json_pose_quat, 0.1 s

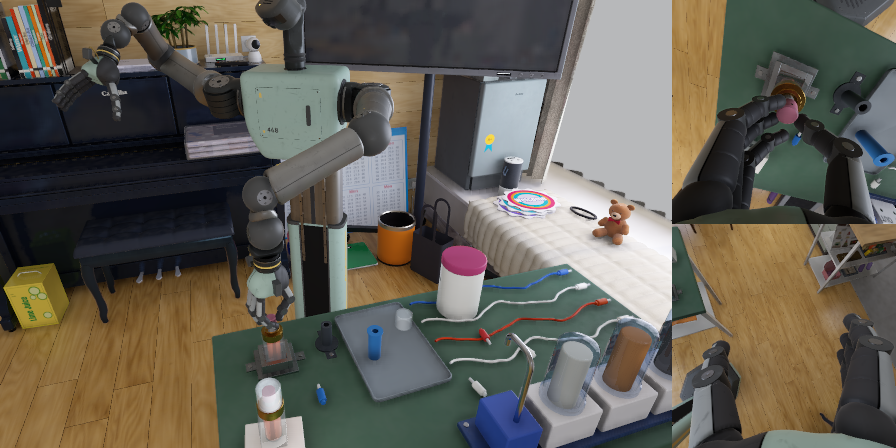R 358 -492 544, 68 -6 -73, 18 -95 24, 126, tips 0 -75 145, 23 74 147, 0 74 147, -23 74 147. L 632 99 152, 1 -3 -100, -72 69 -3, 16, tips 0 21 144, 23 -7 146, 0 -13 146, -23 1 144. Base. Camera 1361 438 838, -85 -21 -48, -23 97 -1
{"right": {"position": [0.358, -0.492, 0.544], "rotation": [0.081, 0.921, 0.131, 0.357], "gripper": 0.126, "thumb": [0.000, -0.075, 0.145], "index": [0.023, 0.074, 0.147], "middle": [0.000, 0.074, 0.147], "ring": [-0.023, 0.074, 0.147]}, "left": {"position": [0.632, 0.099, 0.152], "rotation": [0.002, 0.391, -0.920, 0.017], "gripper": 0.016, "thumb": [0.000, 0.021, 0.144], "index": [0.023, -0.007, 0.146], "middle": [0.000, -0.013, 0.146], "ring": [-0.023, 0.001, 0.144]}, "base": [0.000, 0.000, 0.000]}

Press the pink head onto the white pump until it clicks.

{"right": {"position": [0.359, -0.492, 0.544], "rotation": [0.082, 0.922, 0.131, 0.356]}, "left": {"position": [0.632, 0.099, 0.148], "rotation": [0.001, 0.391, -0.920, 0.017], "gripper": 0.001, "thumb": [0.000, 0.013, 0.142], "index": [0.023, -0.003, 0.145], "middle": [0.000, -0.006, 0.144], "ring": [-0.023, 0.000, 0.144]}}
